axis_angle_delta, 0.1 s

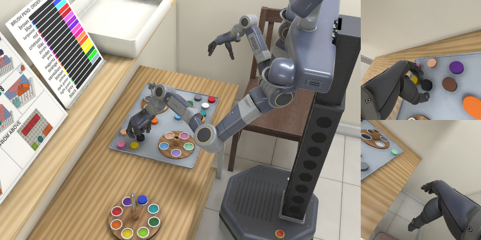R 402 -342 118, 0 0 -100, 100 0 0, 96, tips 15 -12 123, 21 106 124, 4 106 125, -13 107 122, -28 104 102. L 620 227 45, 0 0 -100, -79 -61 0, 52, tips 15 -13 124, 24 -80 125, 6 -80 125, -10 -40 66, -21 -39 60. Base. Camera 63 1384 1357, 22 -68 -70, -95 -31 0

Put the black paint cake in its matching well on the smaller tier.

right position: 0.0 0.0 0.0; rotation: 1.00 -0.01 -0.02 0.1
left position: 0.1 0.1 -0.7; gripper: 4.0; thumb: 0.0 -0.9 0.0; index: 0.0 0.9 0.0; middle: 0.0 0.8 0.0; ring: 0.0 0.0 0.0; little: 0.0 0.0 0.0
base: 0.0 0.0 0.0
